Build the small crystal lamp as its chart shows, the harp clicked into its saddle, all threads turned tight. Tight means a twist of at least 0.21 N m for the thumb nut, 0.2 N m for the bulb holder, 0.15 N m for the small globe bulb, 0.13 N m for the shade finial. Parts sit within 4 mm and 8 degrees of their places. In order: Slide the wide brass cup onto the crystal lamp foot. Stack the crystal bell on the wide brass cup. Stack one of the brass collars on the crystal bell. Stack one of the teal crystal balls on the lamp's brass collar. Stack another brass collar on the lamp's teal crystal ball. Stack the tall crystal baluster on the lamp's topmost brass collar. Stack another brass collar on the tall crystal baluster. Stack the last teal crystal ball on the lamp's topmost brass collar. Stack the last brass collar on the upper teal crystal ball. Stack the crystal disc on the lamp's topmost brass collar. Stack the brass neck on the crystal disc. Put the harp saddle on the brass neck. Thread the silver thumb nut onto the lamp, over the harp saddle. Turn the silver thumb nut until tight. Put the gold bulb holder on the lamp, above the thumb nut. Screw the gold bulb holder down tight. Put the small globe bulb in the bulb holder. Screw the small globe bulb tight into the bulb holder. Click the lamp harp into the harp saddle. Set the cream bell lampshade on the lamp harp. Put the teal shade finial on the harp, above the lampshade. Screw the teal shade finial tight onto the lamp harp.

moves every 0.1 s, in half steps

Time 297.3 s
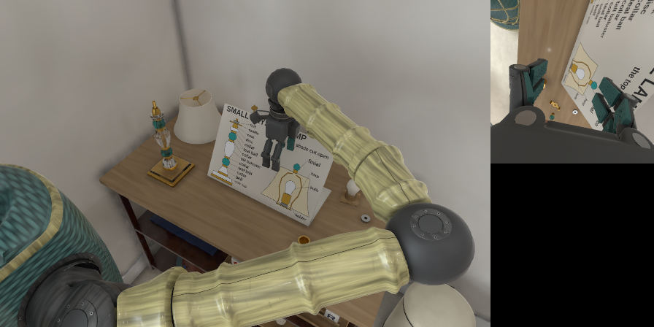C545 R519670431499600500550501586086e563608317

R573550441499530497500e516538422
R573550441501530498500
R570552442500528500500
R571556444498526499500
R572558447498524499500
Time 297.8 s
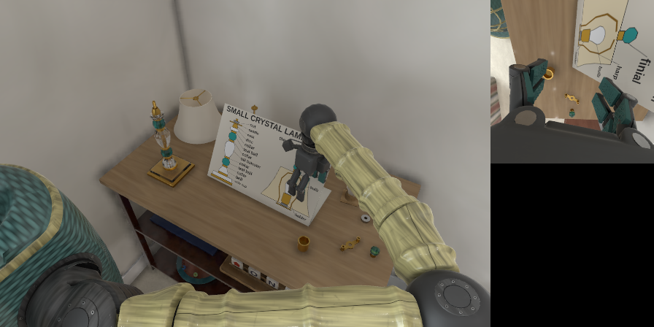C545 R539685414499600500572501569086e566618296

R571560449500520500500
R571562451501518498500
R570564453501518498500e497536453
R570566457498516499500e497534457
R569568459500514500500e497532463
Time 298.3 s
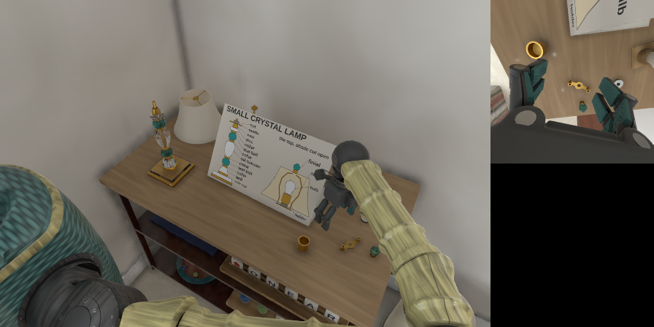C545 R561704399499600499585501553086e565627281

R566564462501512498500e496524465
R558556465501510498500e496522470
R543542473499508497500
R528528482500506500500
R513512491
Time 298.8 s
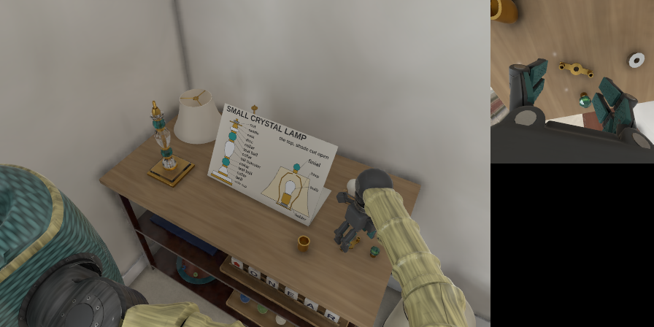C545 R575718391499600500589501545086e564632274

hold
hold
hold
R501520503499496497500
R505540504499494497500
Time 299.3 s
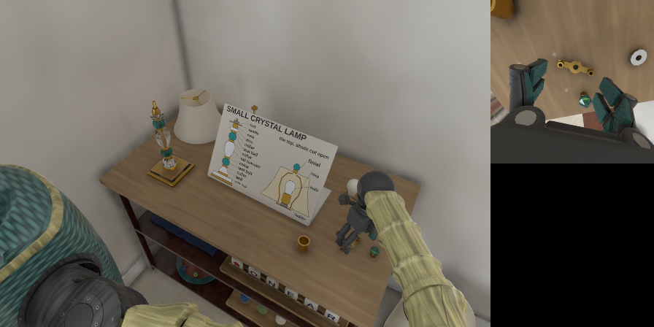C545 R576720390499600499589501546086e564633275

R503544503
R500536500500498500500
R498522499
R500508500
hold
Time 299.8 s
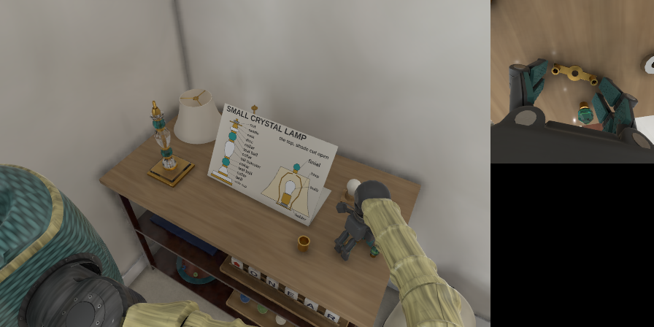C545 R576728391500600499588501548086e565634277

hold
R497498501500500500472
hold
hold
hold
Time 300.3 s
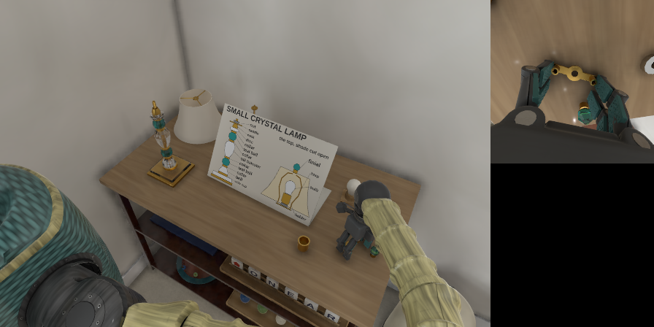C545 R576728391500600499588501548070e565634277

hold
hold
R498476499
R496454500500498500500
R484438506500488500500
R470436513500478500500
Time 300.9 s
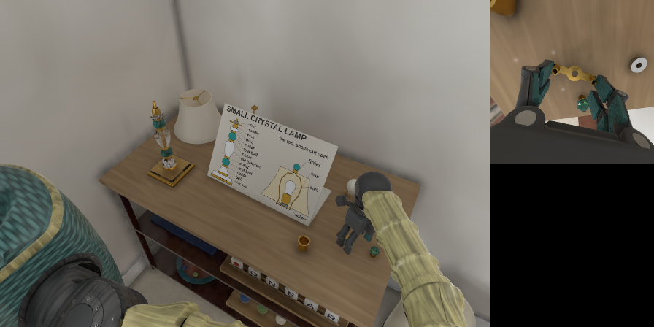C545 R574718391500600500584500554070e564632275

R460444519500470500500
R455454521500464500500
R452458520500462500500
R451458522500462500500e503494519
R446456526499462502500
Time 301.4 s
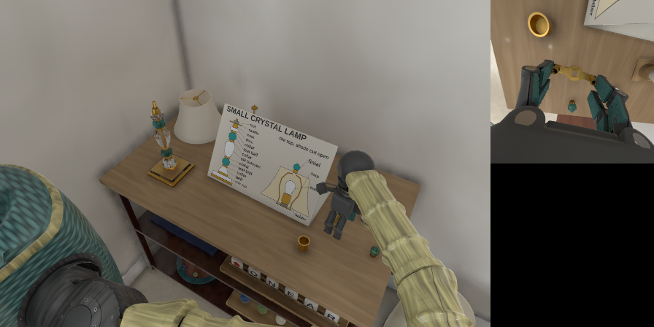C545 R563707397500600500564500577070e565629278

R441454528499464502500
R432450535500464500500
R423446544500466500500
R418448551500474500500
R417452552500484500500
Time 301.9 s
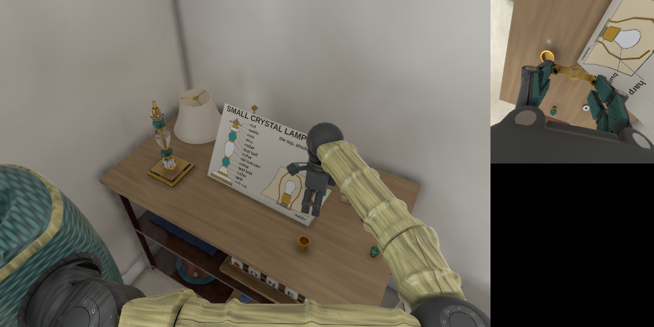C545 R542692409500600500536500593070e566622290

R414456553499488502500
R415456556499492502500e497472580
R416456559500494500500
R415458556500494500500
R415456556502494501500
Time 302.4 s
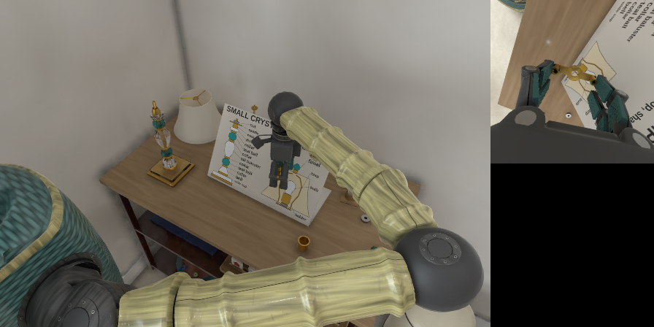C545 R522681423501600499529501596070e564612312

R415456558501492503500
R415458556499492502500
R415460556500492500500e475470583
R414460555502490501500e472474582
R414460555502488501500e467472582
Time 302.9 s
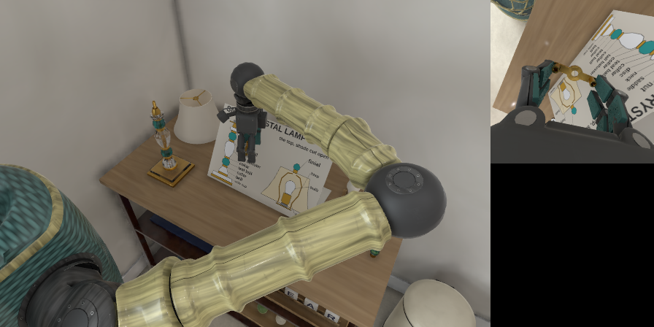C545 R496669440500600499520500598070e558602335

R414462555500486500500e462468584
R411462556500486500500e460472583
R411464556502484501500
R412466554502482501500
R412466554502482501500
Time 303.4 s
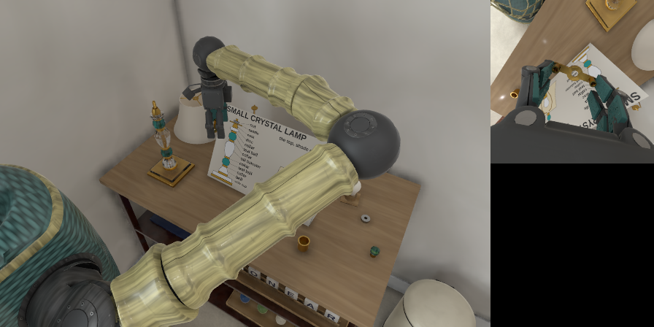C545 R472659456500600499505501600070e546594358

R410468554500480500500
R408468553500478500500
R408470553501478503500
R410470554502478501500
R411470552502478501500e437496572
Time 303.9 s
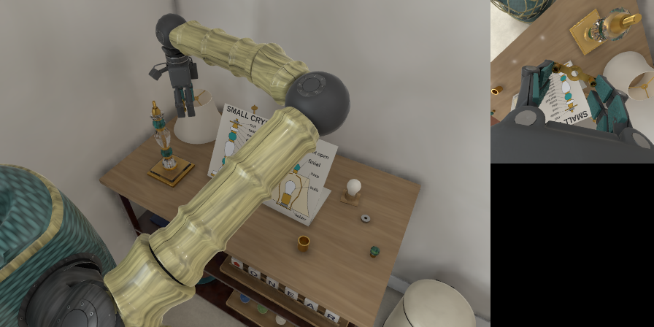C545 R448650471500600499485501599070e530589380

R414472549500480500500
R425476545500482500500
R443480534502486501500
R460486521502490501500
R482492510
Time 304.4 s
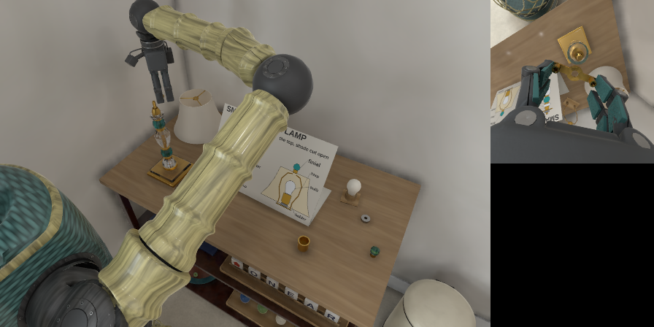C545 R432645480500600499472501596070e515588394

R497498503
hold
hold
hold
hold
R483500494
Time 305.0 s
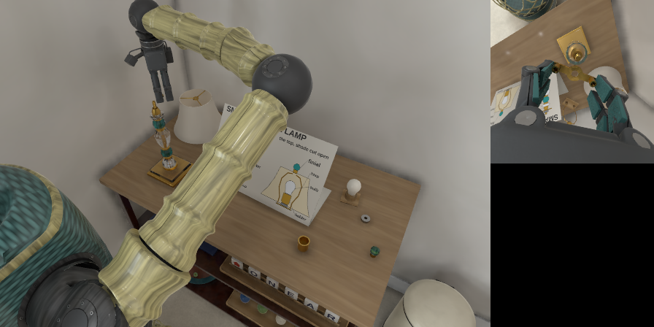C545 R432645480500600499472501596070e515587394

R467504490
R471512491
R485520495
R498520499
R502516501
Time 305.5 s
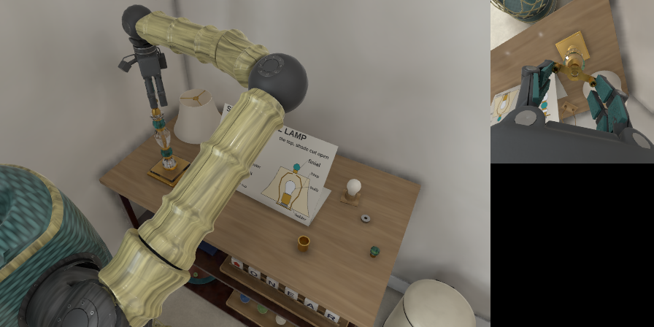C545 R427649479500600499472501596070e513588396

hold
hold
R500500500
hold
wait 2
R498506499
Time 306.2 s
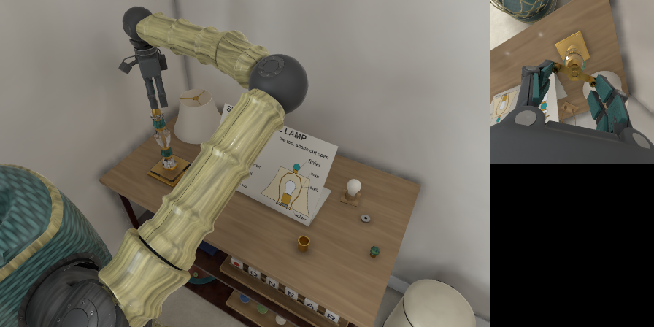C545 R427650479500600499472501596070e513589396

R498512499
R500516500
R500516500
R498516499
R498514499
